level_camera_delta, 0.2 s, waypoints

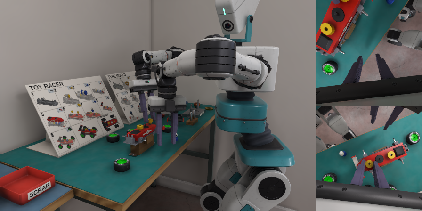R -35 277 957, 15 96 -24, -85 0 -53, 24. L 31 320 812, 0 100 0, 97 0 26, 42. Base. Camera 392, 0 22 97, 100 -1 0

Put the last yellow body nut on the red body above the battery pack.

R500504500500500500510 L500500500500501500500 B500500500
